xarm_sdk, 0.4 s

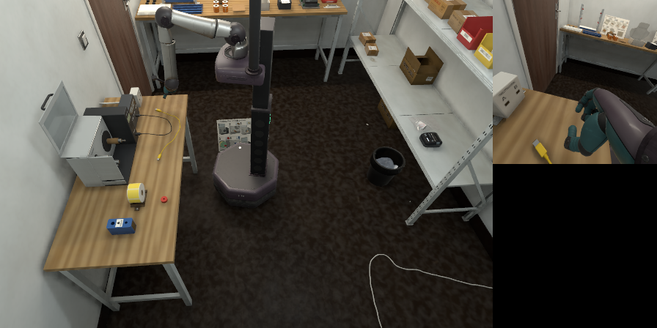R 520 19 912, 43 2 -90, 7 -100 1, 16, tips 17 25 107, 17 69 108, 6 43 74, -10 40 66, -21 39 60. Base. Camera -203 1486 2115, 8 -63 -77, -99 -14 0
arm.set_servo_cartesian([520.4, 19.0, 911.8, 179.3, -25.3, 4.5])
arm.set_gripper_position(141)
arm.move_thumb(17.0, 24.9, 106.8)
arm.move_index(17.3, 68.5, 107.9)
arm.move_middle(5.8, 43.2, 73.8)
arm.move_ring(-9.7, 40.4, 65.9)
arm.move_little(-21.5, 39.5, 59.7)
base.move(0.0, 0.0, 0.0)

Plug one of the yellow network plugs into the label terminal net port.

arm.set_servo_cartesian([537.0, 88.1, 864.1, 180.0, -28.4, -17.5])
arm.set_gripper_position(139)
arm.move_thumb(17.0, 24.8, 106.9)
arm.move_middle(5.8, 43.1, 73.1)
arm.move_ring(-9.8, 40.5, 65.6)
arm.move_little(-21.3, 39.5, 59.8)
base.move(0.0, 0.1, 0.0)
